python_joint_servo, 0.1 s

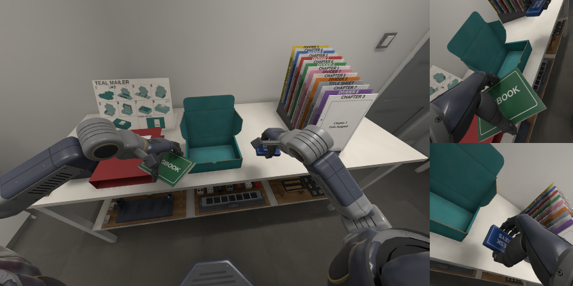R joints 57 55 -61 125 31 -98 41, 475 -234 969, 20 -2 -98, 97 -11 21, 51, tips 14 18 124, 21 85 126, 5 84 125, -13 85 121, -28 84 110. L joints 57 83 -74 119 75 -74 26, 433 130 966, 0 0 -100, -82 57 0, 96, tips 14 16 121, 21 -111 122, 4 -110 124, -12 -110 120, -28 -102 103. Torso joints 508. Base. Head -5 44. Camera 115 -7 1372, 71 -6 -70, -8 -100 0
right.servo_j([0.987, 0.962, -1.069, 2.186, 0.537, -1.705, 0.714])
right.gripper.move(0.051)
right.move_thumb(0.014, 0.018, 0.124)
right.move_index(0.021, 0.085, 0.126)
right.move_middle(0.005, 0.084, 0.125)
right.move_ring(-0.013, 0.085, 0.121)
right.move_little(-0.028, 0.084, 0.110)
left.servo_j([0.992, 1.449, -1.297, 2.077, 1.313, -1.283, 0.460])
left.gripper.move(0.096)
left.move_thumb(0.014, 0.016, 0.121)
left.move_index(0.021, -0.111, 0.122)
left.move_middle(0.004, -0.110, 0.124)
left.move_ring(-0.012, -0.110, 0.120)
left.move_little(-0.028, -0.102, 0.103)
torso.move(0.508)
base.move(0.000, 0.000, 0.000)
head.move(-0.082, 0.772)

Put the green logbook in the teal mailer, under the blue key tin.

right.servo_j([1.108, 0.925, -1.035, 2.195, 0.700, -1.615, 0.507])
right.gripper.move(0.036)
right.move_thumb(0.013, 0.041, 0.118)
right.move_index(0.021, 0.082, 0.127)
right.move_middle(0.005, 0.069, 0.121)
right.move_ring(-0.013, 0.081, 0.121)
left.servo_j([0.865, 1.464, -1.340, 2.053, 1.187, -1.303, 0.661])
left.move_thumb(0.013, -0.016, 0.127)
left.move_index(0.020, -0.094, 0.127)
left.move_middle(0.004, -0.099, 0.126)
left.move_ring(-0.012, -0.106, 0.122)
left.move_little(-0.028, -0.103, 0.103)
